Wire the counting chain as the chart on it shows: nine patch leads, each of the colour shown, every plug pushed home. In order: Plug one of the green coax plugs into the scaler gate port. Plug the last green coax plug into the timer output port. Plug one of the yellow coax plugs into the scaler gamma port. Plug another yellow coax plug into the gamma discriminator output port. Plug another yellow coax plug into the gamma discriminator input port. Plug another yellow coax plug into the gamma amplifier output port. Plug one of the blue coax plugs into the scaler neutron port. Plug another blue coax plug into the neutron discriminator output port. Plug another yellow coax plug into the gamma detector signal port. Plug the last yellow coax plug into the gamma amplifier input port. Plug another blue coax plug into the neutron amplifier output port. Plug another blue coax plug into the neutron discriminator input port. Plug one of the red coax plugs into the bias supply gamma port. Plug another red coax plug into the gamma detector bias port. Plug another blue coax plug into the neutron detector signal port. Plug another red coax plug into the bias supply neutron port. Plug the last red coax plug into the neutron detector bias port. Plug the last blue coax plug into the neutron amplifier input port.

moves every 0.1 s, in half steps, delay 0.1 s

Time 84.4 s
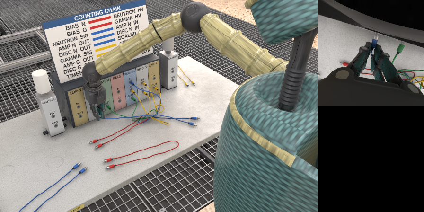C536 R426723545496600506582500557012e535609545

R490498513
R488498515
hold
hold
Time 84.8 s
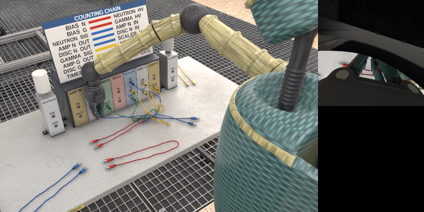C536 R425723547497600505582499557012e534611545

R496498503
R498498502
R498498500
hold
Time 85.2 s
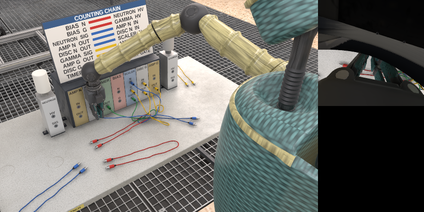C536 R425723547496600506582500557012e534610545

hold
hold
hold
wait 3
R500500500500500500500
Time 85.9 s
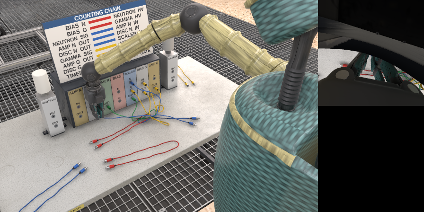C536 R425723547496600506582500557012e534610545

hold
hold
hold
R500500500500500500510
